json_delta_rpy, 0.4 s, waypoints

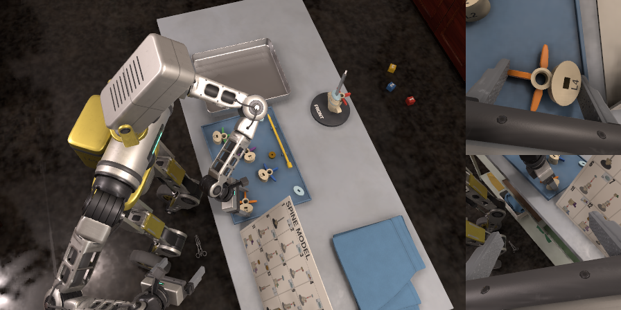R 283 -286 262, 18 78 -60, 95 3 32, 110. L 384 32 25, 54 19 -82, 33 -95 0, 83. Base. Camera 472 -455 1477, -12 41 -91, 95 30 1

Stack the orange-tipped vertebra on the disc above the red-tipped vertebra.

{"left": {"position": {"x": 0.4, "y": 0.1, "z": 18.8}, "rotation": {"roll": 0.0, "pitch": 0.0, "yaw": -0.8}, "grip": 0.66}, "base": {"forward": -0.1, "left": 0.0, "turn_left": 0.0}}
